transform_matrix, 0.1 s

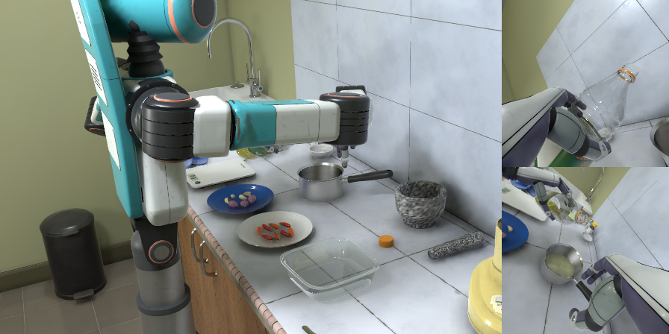R 573 189 155, 0 0 -100, 44 90 0, 55, tips 15 12 122, 24 83 123, 6 83 123, -9 32 79, -18 32 70. L 490 459 153, 74 14 -66, -57 -40 -72, 67, tips 27 -6 125, 21 -92 122, 4 -85 124, -18 -79 123, -30 -102 98. Camera -178 -1158 756, 31 88 -37, 93 -37 -9
right matrix: -0.899 0.437 0.002 0.573 0.437 0.899 0.002 0.189 -0.001 0.003 -1.000 0.155; gripper: 0.055; thumb: 0.015 0.012 0.122; index: 0.024 0.083 0.123; middle: 0.006 0.083 0.123; ring: -0.009 0.032 0.079; little: -0.018 0.032 0.070
left matrix: 0.363 -0.566 0.740 0.490 -0.907 -0.397 0.141 0.459 0.214 -0.722 -0.658 0.153; gripper: 0.067; thumb: 0.027 -0.006 0.125; index: 0.021 -0.092 0.122; middle: 0.004 -0.085 0.124; ring: -0.018 -0.079 0.123; little: -0.030 -0.102 0.098

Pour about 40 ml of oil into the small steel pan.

right gripper: 0.056; ring: -0.009 0.031 0.078; little: -0.018 0.032 0.071
left matrix: 0.349 -0.470 0.811 0.475 -0.847 -0.529 0.059 0.480 0.401 -0.707 -0.582 0.176; gripper: 0.053; thumb: 0.021 -0.067 0.105; index: 0.022 -0.073 0.123; middle: 0.005 -0.062 0.120; ring: -0.014 -0.056 0.119; little: -0.028 -0.102 0.098
